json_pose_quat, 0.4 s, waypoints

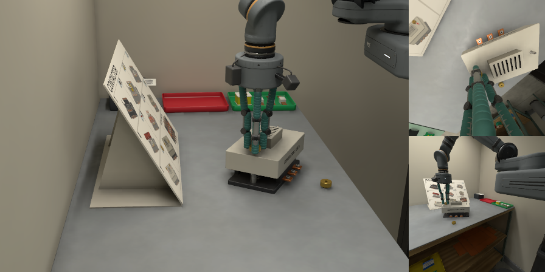R 500 269 952, 0 0 -100, -17 -99 0, 23. Base. Camera 722 1446 1427, -9 -93 -36, -100 9 1
{"arm": {"position": [0.500, 0.269, 0.952], "rotation": [0.000, 0.996, -0.086, -0.001], "gripper": 0.023}, "base": [0.000, 0.000, 0.000]}

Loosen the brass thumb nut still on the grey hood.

{"arm": {"position": [0.500, 0.267, 0.953], "rotation": [-0.002, 0.922, 0.386, 0.000], "gripper": 0.017}}
